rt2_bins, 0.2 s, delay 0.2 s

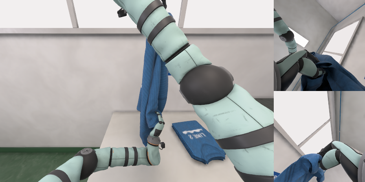R 564 -97 866, 69 -57 -45, 35 -29 89, 0, tips 9 29 105, 18 41 105, 3 42 107. L 517 -115 398, 94 -1 33, 32 33 -89, 0, tips 12 -30 105, 18 -42 105, 3 -43 107. Base. Head 0 22. Camera 104 0 724, 91 0 -41, 0 -100 0

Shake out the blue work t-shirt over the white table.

0 130 117 119 129 129 132 255 128 128 128 128 128 128 128 128 128 118 141 141 114 146 117 255 128 128 128 128 128 128 128 128 128 128 128 128 128 128
